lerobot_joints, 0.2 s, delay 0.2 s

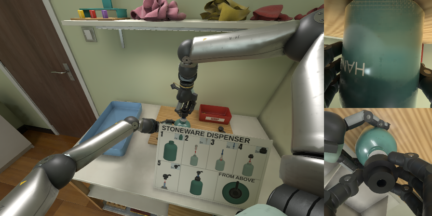R joints 135 38 -135 99 -73 28 -151, 551 -304 223, 2 -6 -100, 40 -92 6, 39, tips 0 -26 144, 23 22 145, 0 31 147, -23 19 145. L joints 66 0 -82 64 -33 14 -36, 549 -306 88, -4 -90 -43, 100 -3 -1, 87, tips 0 56 145, 23 -49 147, 0 -49 147, -23 -48 146. Torso joints 665. Base. Head -20 38. Camera 137 -32 625, 74 -27 -62, -34 -94 0
{"right_j1.pos": 134.6, "right_j2.pos": 37.7, "right_j3.pos": -134.6, "right_j4.pos": 99.2, "right_j5.pos": -72.8, "right_j6.pos": 28.0, "right_j7.pos": -151.2, "right_grip.pos": 31, "right_thumb_x.pos": 0.0, "right_thumb_y.pos": -25.9, "right_thumb_z.pos": 143.8, "right_index_x.pos": 23.0, "right_index_y.pos": 21.6, "right_index_z.pos": 145.2, "right_middle_x.pos": 0.0, "right_middle_y.pos": 30.9, "right_middle_z.pos": 146.8, "right_ring_x.pos": -23.0, "right_ring_y.pos": 19.1, "right_ring_z.pos": 144.8, "left_j1.pos": 66.3, "left_j2.pos": 0.3, "left_j3.pos": -82.3, "left_j4.pos": 64.3, "left_j5.pos": -32.7, "left_j6.pos": 13.8, "left_j7.pos": -35.8, "left_grip.pos": 69, "left_thumb_x.pos": 0.0, "left_thumb_y.pos": 55.7, "left_thumb_z.pos": 145.0, "left_index_x.pos": 23.0, "left_index_y.pos": -49.5, "left_index_z.pos": 146.5, "left_middle_x.pos": 0.0, "left_middle_y.pos": -48.9, "left_middle_z.pos": 146.5, "left_ring_x.pos": -23.0, "left_ring_y.pos": -48.3, "left_ring_z.pos": 146.5, "t1.pos": 665.2, "forward.pos": 0.0, "left.pos": 0.0, "turn_left.pos": 0.0, "pan.pos": -20.1, "tilt.pos": 37.8}

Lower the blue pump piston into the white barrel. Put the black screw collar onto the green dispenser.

{"right_j1.pos": 130.8, "right_j2.pos": 38.7, "right_j3.pos": -134.7, "right_j4.pos": 100.6, "right_j5.pos": -70.0, "right_j6.pos": 24.0, "right_j7.pos": -149.4, "right_grip.pos": 19, "right_thumb_x.pos": 0.0, "right_thumb_y.pos": -1.4, "right_thumb_z.pos": 134.5, "right_index_x.pos": 23.0, "right_index_y.pos": 9.0, "right_index_z.pos": 141.3, "right_middle_x.pos": 0.0, "right_middle_y.pos": 5.8, "right_middle_z.pos": 139.0, "right_ring_x.pos": -23.0, "right_ring_y.pos": 10.7, "right_ring_z.pos": 141.7, "left_j1.pos": 66.2, "left_j2.pos": 0.5, "left_j3.pos": -82.3, "left_j4.pos": 64.7, "left_j5.pos": -32.6, "left_j6.pos": 13.6, "left_j7.pos": -36.0, "left_grip.pos": 57, "left_thumb_x.pos": 0.0, "left_thumb_y.pos": 20.6, "left_thumb_z.pos": 141.5, "left_index_x.pos": 23.0, "left_index_y.pos": -29.0, "left_index_z.pos": 145.4, "left_middle_x.pos": 0.0, "left_middle_y.pos": -29.5, "left_middle_z.pos": 145.5, "left_ring_x.pos": -23.0, "left_ring_y.pos": -28.0, "left_ring_z.pos": 144.7, "t1.pos": 665.2, "forward.pos": 0.0, "left.pos": -0.1, "turn_left.pos": 0.0, "pan.pos": -19.9, "tilt.pos": 37.9}
